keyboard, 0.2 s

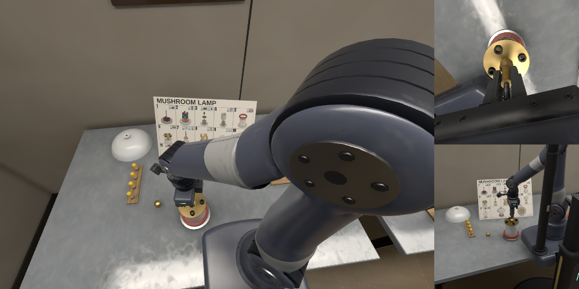R -84 574 223, 0 100 0, 4 0 100, 16. Base. Head -7 53. Camera 750, 0 80 60, 100 0 0

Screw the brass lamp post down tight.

> a1 e4 x15
